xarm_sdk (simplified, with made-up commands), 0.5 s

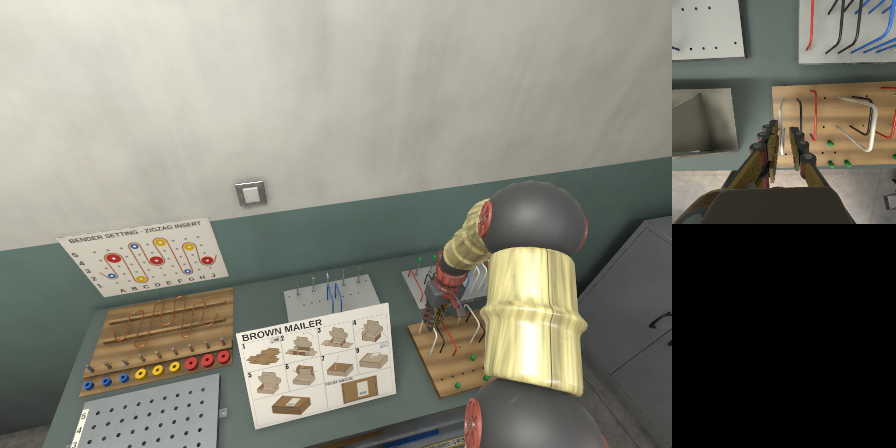R 495 -254 1024, -1 0 -100, -1 -100 0, 17. Base. Camera 59 167 1898, 72 -19 -67, -25 -97 0
arm.set_servo_cartesian([494.6, -254.1, 1023.9, -179.8, 0.4, -0.4])
arm.set_gripper_position(109)
base.move(0.0, 0.0, 0.0)

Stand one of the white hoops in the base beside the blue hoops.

arm.set_servo_cartesian([494.2, -253.5, 1018.3, -179.9, 0.2, -0.4])
base.move(0.1, -0.1, 0.0)
